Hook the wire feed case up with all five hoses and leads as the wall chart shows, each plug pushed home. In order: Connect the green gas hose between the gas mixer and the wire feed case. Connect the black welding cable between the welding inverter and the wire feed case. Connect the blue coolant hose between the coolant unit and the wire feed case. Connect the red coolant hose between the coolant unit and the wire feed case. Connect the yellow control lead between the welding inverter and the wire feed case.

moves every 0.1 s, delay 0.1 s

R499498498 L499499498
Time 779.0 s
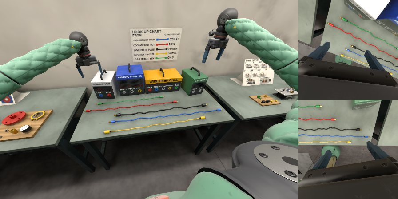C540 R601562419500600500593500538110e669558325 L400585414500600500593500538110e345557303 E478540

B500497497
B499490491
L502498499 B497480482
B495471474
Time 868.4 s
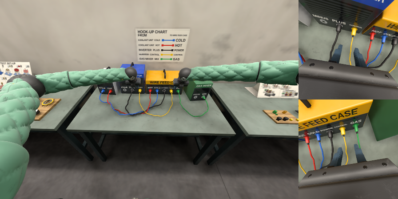C540 R561626436501586551600500498036e651539328 L469626439502586550600500497037e361563344 E503540

hold
hold
hold
hold
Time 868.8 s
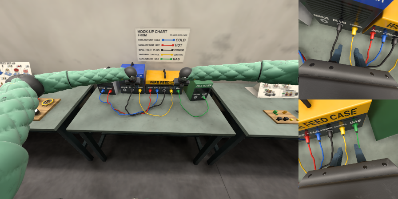C540 R561626435501586550600500498036e651538327 L468626438501587550600500497037e361563344 E503540

R500497498
L499498498
hold
hold
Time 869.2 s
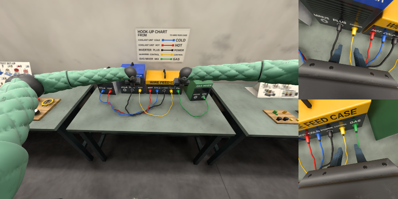C540 R561626435501586550600500498036e651538327 L468626438501587550600500497037e360563344 E503540

hold
hold
hold
hold
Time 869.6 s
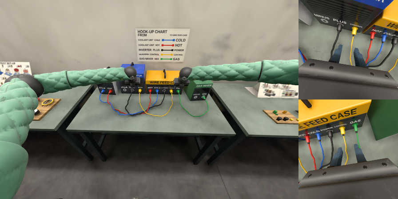C540 R561626435501586550600500498036e651538327 L468626438501587550600500497037e360562343 E503540

hold
hold
hold
hold
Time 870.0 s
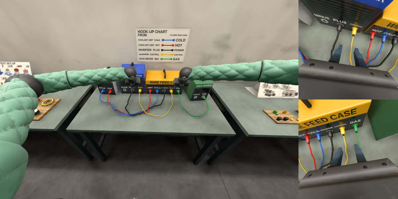C540 R561626435501586550600500498036e651538327 L468626438501587550600500497037e360562344 E503540

done
